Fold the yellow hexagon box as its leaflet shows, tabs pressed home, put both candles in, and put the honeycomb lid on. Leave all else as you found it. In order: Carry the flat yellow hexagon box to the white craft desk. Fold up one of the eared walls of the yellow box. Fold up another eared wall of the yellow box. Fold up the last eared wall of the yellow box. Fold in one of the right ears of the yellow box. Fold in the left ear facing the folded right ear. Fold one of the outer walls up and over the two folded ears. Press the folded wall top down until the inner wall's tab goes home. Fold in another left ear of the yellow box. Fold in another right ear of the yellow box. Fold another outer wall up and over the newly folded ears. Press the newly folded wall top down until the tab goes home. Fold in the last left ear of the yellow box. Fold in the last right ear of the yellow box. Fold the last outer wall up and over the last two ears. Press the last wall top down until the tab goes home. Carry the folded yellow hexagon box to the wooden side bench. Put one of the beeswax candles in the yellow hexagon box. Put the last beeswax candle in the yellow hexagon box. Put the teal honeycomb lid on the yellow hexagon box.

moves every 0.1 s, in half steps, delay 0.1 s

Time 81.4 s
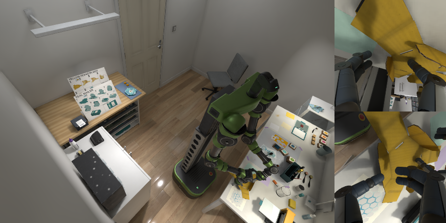C549 R708871364542589514585455528020t500481629i512518630m488518630e619793383 L740874383458586528458509410079t500548646i512452647m488452647e716789439

R533488511t500502500
R533492511 Lt500506500
R530496511t500500501
R530500511502500499500t500499501
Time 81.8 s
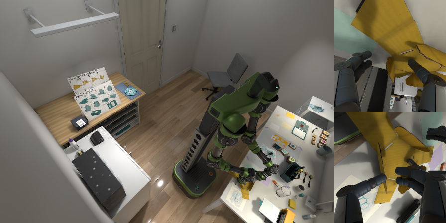C549 R714868366543589514585455528016t500484628i512518630m488518630e623793382 L740875384457586528458509410080t500548646i512452647m488452647e716789440

R528508511502500493500t500498501 Lt500507500
R522514507504500489500
R515518505505500485500t500498501
R510520505505500485500
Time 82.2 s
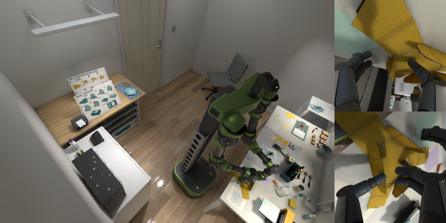C549 R720869368545588515583452528018t500483629i512518630m488518630e627792382 L740875384457586528458509410080t500549646i512452647m488452647e716789440

R505522503505500485500t500498501
R504520502504500486500
R503518500504500489500 Lt500507499
R500514500502500490500t500498500
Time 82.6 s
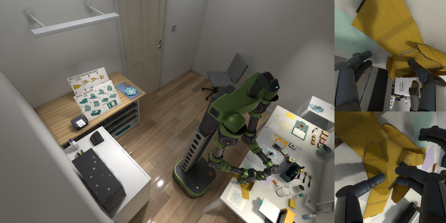C549 R722873369553583518579444526019t500482629i512518630m488518630e625792382 L740875384458586528458509410080t500549646i512452647m488452647e716789440

hold
R498506501502500496500
Rt500497502
R497504500t500496502
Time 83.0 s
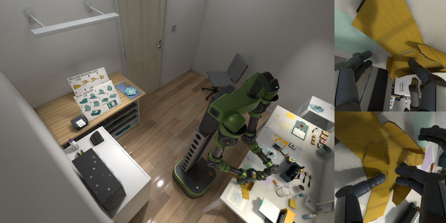C549 R722874369557580519576440526018t500483628i512518630m488518630e624792382 L740875384458586528458509410080t500549645i512452647m488452647e716789440

Rt500496503 Lt500507500
Rt500495503
hold
R497502500502500499500t500494504
hold
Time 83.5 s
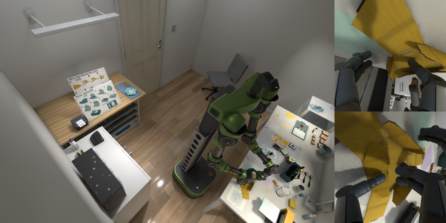C549 R722874369557580519576440525018t500483628i512518630m488518630e624793382 L740875384458586528458509410080t500549645i512452647m488452647e716789439

Rt500494504
R497504500t500493504
Lt500507501
R497504500
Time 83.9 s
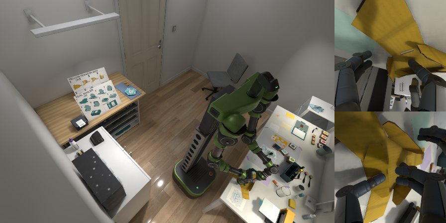C549 R722874369557579520575439525018t500482629i512518630m488518630e623793382 L740875384458586528458509410080t500549646i512452647m488452647e716789439

Rt500493504
R497504500499500498500t500492504
R494504500500500497500
hold
Rt500492504
Lt500507499
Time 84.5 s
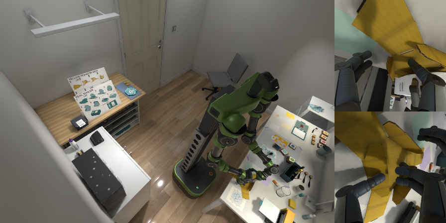C549 R721874369558579519575438525019t500481629i512518630m488518630e622793382 L740874384458586528458509410080t500549646i512452647m488452647e716789440

R494506500502500499500
hold
R494506500t500492503
hold
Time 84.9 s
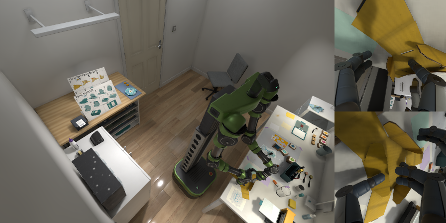C549 R721874369559578520574438525019t500481630i512518630m488518630e622793383 L740875384458586528458509410080t500549646i512452647m488452647e716789440

R494506500502500499500
hold
R494506500500500497500
hold
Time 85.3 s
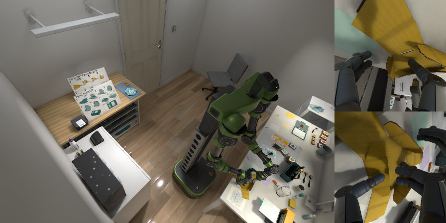C549 R721874368559578520574437524020t500480630i512518630m488518630e622793383 L740875384458586528458509410080t500549645i512452647m488452647e716789440

R494506500
Lt500508500
R494506500502500499500t500494503
hold
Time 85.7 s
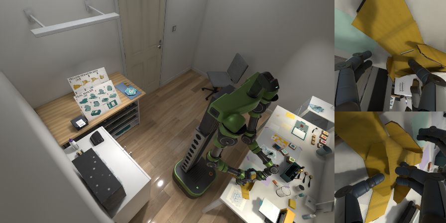C549 R721874368560577520573437525021t500480630i512518630m488518630e621793383 L740875384458586528458509410080t500549646i512452647m488452647e716789440

hold
R496506501502500499500
R494506500 Lt500507499
hold
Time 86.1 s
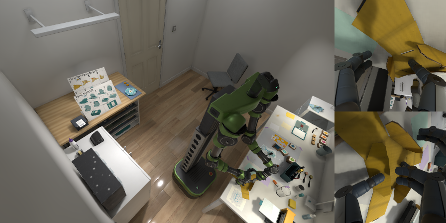C549 R720874368561577520573436524020t500480630i512518630m488518630e620793383 L740874384458586528458509410081t500549646i512452647m488452647e716789440

R494506500502500499500t500494503
Rt500495503
R496504501500500497500
R496504501 Lt500507500
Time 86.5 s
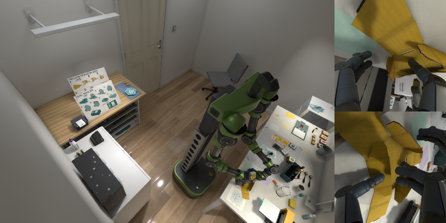C549 R720874368561576521572435524020t500480630i512518630m488518630e620793383 L740875384458586528458509410081t500549645i512452647m488452647e716789440

hold
R496506501502500499500
Rt500495502
R494506500502500499500
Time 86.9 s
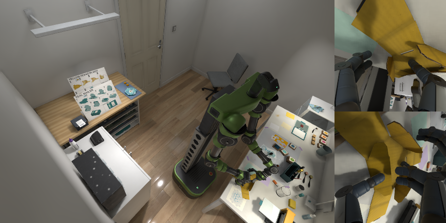C549 R720874368562575521571434524020t500481630i512518630m488518630e619793383 L740875384458586528458509410080t500549645i512452647m488452647e716789440

R494502500
R494486500
R494468500
R487456498
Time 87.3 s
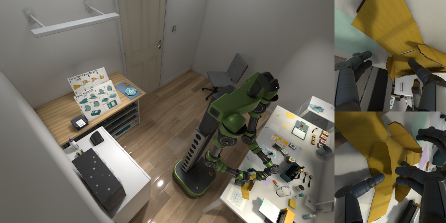C549 R719874368563575521571434524022t500479630i512518630m488518630e618793383 L740875384458586528458509410080t500549645i512452647m488452647e716789440

R479452494t500499500
R472458492t500502499
R472466492t500504498 Lt500507501
R481480493t500504498
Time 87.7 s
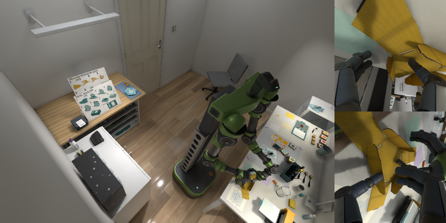C549 R716866367563575521571434524024t500476631i512518630m488518630e614793385 L740875384458586528458509410081t500549645i512452647m488452647e716789440

Rt500503499
hold
hold
hold
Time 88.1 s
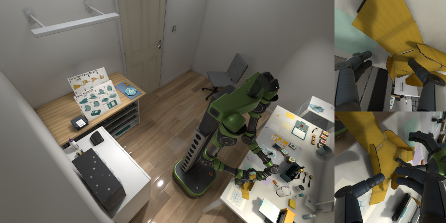C549 R714864366563575521571434524020t500480630i512518630m488518630e611793386 L740874384458586528458509410080t500549646i512452647m488452647e716789440

Lt500507499
R498498504501502502500
R497498508504510507500
R495498512505516515500
R493500516504524520500
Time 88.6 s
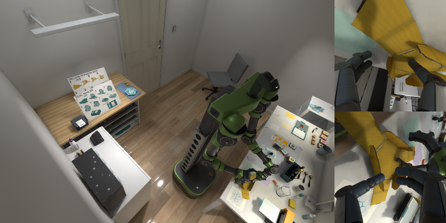C549 R714863367562576520574435520020t500481630i512518630m488518630e612793386 L740874384458586528458509410080t500549646i512452647m488452647e716789440

R491500521502528524500
R490502525502532527500
R488502526500532531500
R488502526498532531500
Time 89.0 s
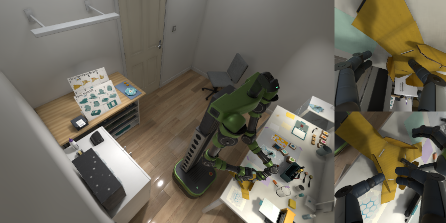C549 R712864371552585511585447505020t500481630i512518630m488518630e614793385 L740874384458586528458509410081t500549646i512452647m488452647e716789440

R490504525495530531500 Lt500506499
R491506523492528528500
R493510519494524524500
R493512514494518518500
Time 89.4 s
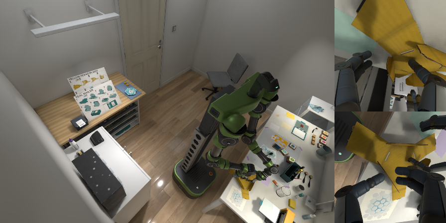C549 R710865375537593500592463490020t500481630i512518630m488518630e621793384 L740875384458586528458509410081t500549645i512452647m488452647e716789440

R494512508495512512500
R497508505
Lt500506500
hold
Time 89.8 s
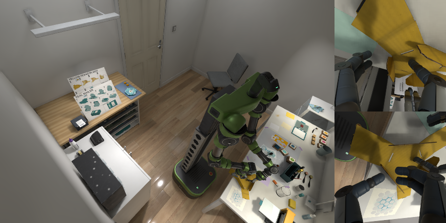C549 R709867376530595495594469485020t500481630i512518630m488518630e625792384 L740875384458586528458509410081t500549645i512452647m488452647e716789440

R497500500
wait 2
Lt500506501
R499502498
hold
Lt500506500
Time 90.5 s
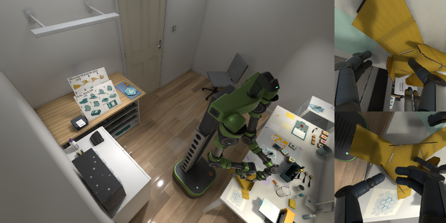C549 R709867376530595495594469485020t500481630i512518630m488518630e625792384 L740874384458586528458509410080t500549646i512452647m488452647e716789440

hold
hold
R498514501
R501530502
R500538500500502500500
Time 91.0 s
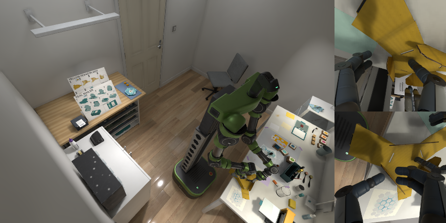C549 R709869376530595495594469485020t500481630i512518630m488518630e625792383 L740874384457586528458509410080t500549646i512452647m488452647e716789440

R500536500500504500500
R502524499500516500500
R504512499500528500500
R506504498500538500500
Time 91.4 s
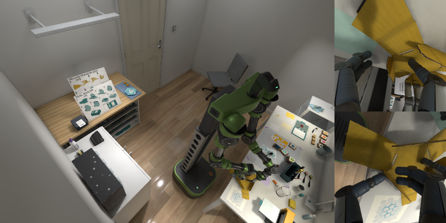C549 R710875376530595493593470479020t500481630i512518630m488518630e627792383 L740874384457586528458509410080t500549646i512452647m488452647e716789440

R504502499500542500500
R504502499500542500500 Lt500505499
R506500500500542500500
R506500500500542500500
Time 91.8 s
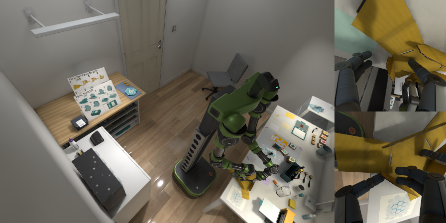C549 R711875376527595486585470457020t500481630i512518630m488518630e628792383 L740875384458586528458509410080t500549645i512452647m488452647e716789440

R507500499500542500500
R507500499500542500500
R509500498502542499500
R507500496502542499500
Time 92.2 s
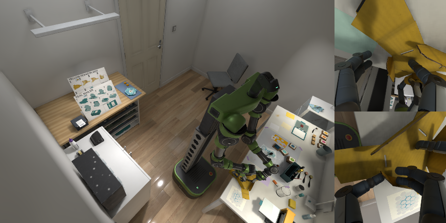C549 R712875375522595479571470436020t500480630i512518630m488518631e630792383 L740875384458586528458509410080t500549645i512452647m488452647e716789440

R510500494499542498500t500501499
R511498491499542498500
R512498487500540500500
R513498481500532500500 Lt500505501
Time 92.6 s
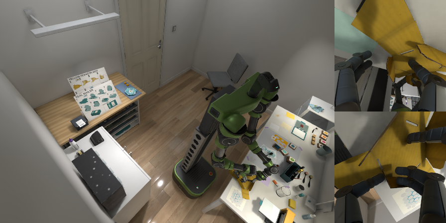C549 R714875374516595474552469420020t500481629i512518630m488518631e632791383 L740875384458586528458509410080t500549645i512452647m488452647e716789440

R513500478500522500500
R506500492
R499498508t500501500
R494494521
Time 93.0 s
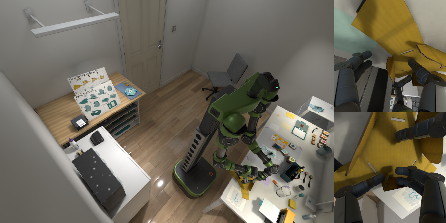C549 R716875372513595472541469414020t500481629i512518630m488518631e634791382 L740874383457586528458509410080t500549646i512452647m488452647e716789440

R490486525
R491466521
R494450518500502500500
R506456529500508500500t500499500
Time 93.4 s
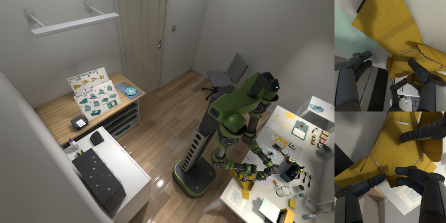C549 R715871376513595472541469414019t500481629i512518630m488518631e632791383 L740874384457586528458509410080t500549646i512452647m488452647e716789440

R515478545500516500500
R524494559500520500500
R526502562500522500500
R518516543 Lt500505500
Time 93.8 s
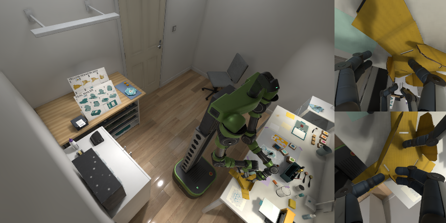C549 R718867383510595471533469411020t500481629i512518630m488518631e633791384 L740874383458586528458509410080t500549646i512452647m488452647e716789440

R507530520 Lt500505499
R500538503502502499500
R497536497502498499500
R499526496502484499500
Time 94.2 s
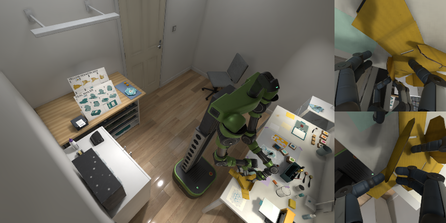C549 R719872387509595470529469409020t500480629i512518630m488518631e636791385 L740875384457586528458509410081t500549645i512452647m488452647e716789440

R500514494500468500500
R501504492500458500500
R499502490500454500500
R499500490500454500500
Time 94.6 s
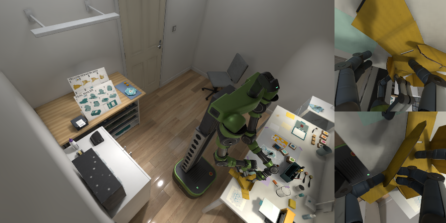C549 R720875386514595473545469416020t500480629i512518630m488518631e638790385 L740875384458586528458509410081t500549645i512452647m488452647e716789440

R499500490500452500500
R499498490500452500500
R501500489500454500500t500501500 Lt500505501
R502500487500454500500
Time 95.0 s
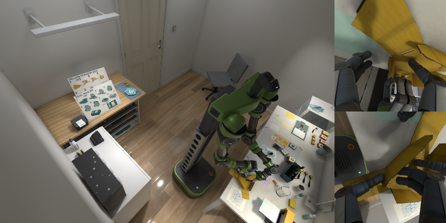C549 R720875385522595478567469433021t500480629i512518631m488518631e638790385 L740875384458586528458509410081t500549645i512452647m488452647e716789440

R505500488500454500500
R508498488500452500500
R512498487500454500500t500501500
R520500486500462500500
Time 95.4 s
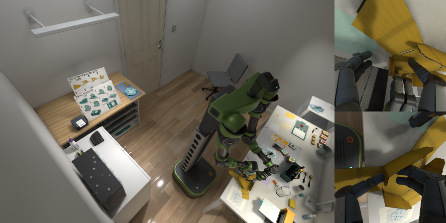C549 R722875383527595485584469455020t500480630i512518631m488518631e639790384 L740874384458586528458509410080t500549646i512452647m488452647e716789440

R522500486500474500500
R518498490500486500500
Lt500505500
Rt500502499
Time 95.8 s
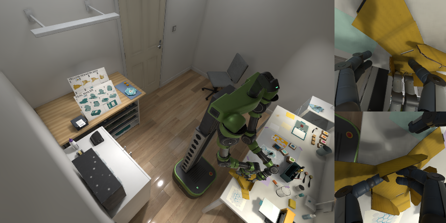C549 R725875381529595490590469468021t500480630i512518630m488518631e643789383 L740874384457586528458509410080t500549646i512452647m488452647e716789440

hold
R500500500500500500500
hold
hold
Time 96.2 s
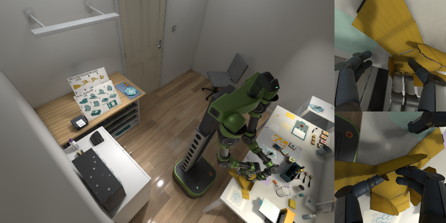C549 R725875381529595490590469469020t500481629i512518630m488518631e643789383 L740874384458586528458509410080t500549646i512452647m488452647e716789440

Lt500504500
Rt500501500 Lt500504499
R493500501
R486500502
R477496504
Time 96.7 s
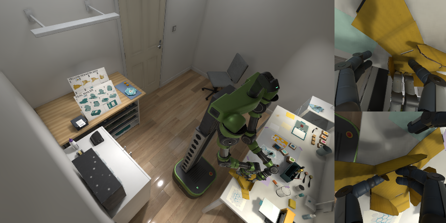C549 R725875381529595490590469469019t500481629i512518630m488518631e643789383 L740875384457586528458509410080t500549645i512452647m488452647e716789440

R473492505
R474476504
R481454503t500499500
R481448508499504498500
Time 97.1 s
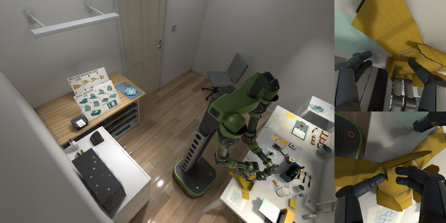C549 R721874381529595490590469469019t500482629i512518630m488518631e638790384 L740875384458586528458509410080t500549645i512452647m488452647e716789440

R470460518496512493500 Lt500504501
R460478524494518490500
R455488528492522488500
R455494528492522488500
